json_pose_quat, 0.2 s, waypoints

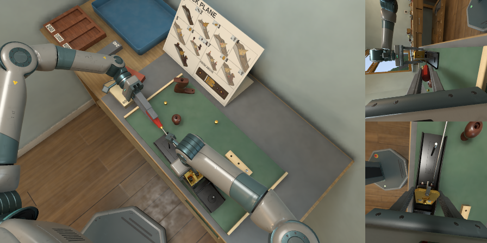R 516 -114 49, 0 0 -100, 96 -27 0, 78. L 601 115 86, -26 -92 -29, -10 32 -94, 24. Base. Camera 324 -221 1012, 33 23 -92, 57 -82 0
{"right": {"position": [0.516, -0.114, 0.049], "rotation": [0.000, -0.798, -0.603, 0.000], "gripper": 0.078}, "left": {"position": [0.601, 0.115, 0.086], "rotation": [0.138, -0.036, -0.801, 0.582], "gripper": 0.024}, "base": [0.000, 0.000, 0.000]}

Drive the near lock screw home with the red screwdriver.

{"right": {"position": [0.517, -0.114, 0.049], "rotation": [0.000, -0.798, -0.603, -0.001], "gripper": 0.068}, "left": {"position": [0.598, 0.113, 0.086], "rotation": [0.142, -0.038, -0.801, 0.580], "gripper": 0.000}}
